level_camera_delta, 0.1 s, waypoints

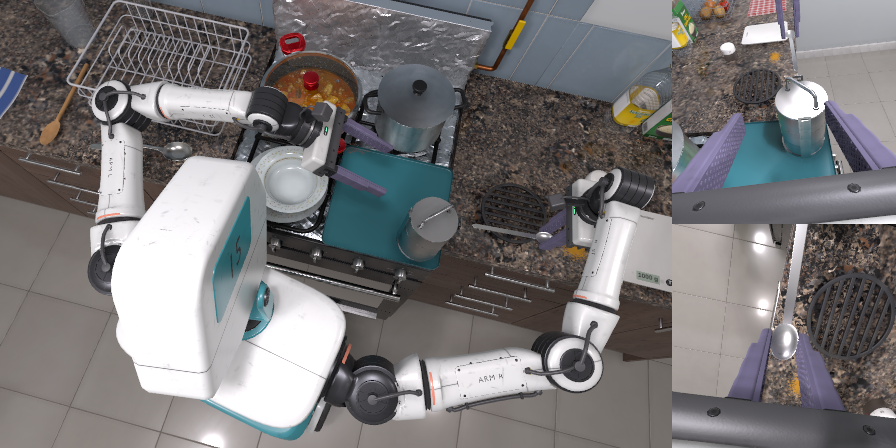R 502 882 320, -1 100 2, 18 -2 98, 27. L 119 758 419, 84 53 -14, -17 0 -99, 90. Base. Camera 1093, 3 93 37, 100 -4 0

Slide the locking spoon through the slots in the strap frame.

R480500503499501499473 L501500500500499500500
